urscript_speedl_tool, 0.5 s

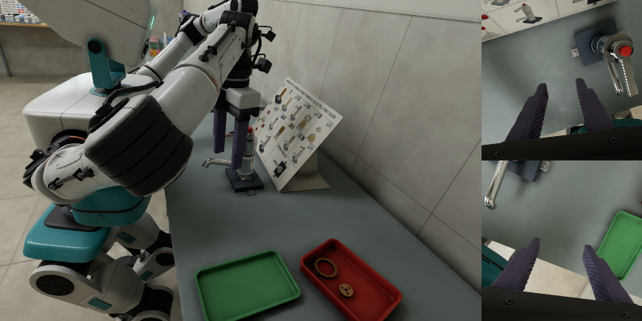R -2 312 513, 0 100 0, 56 0 -83, 66. L 12 282 825, 0 100 0, 11 0 -99, 44. Base. Camera 530, 5 53 85, 100 -9 0

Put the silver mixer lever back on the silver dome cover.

halt
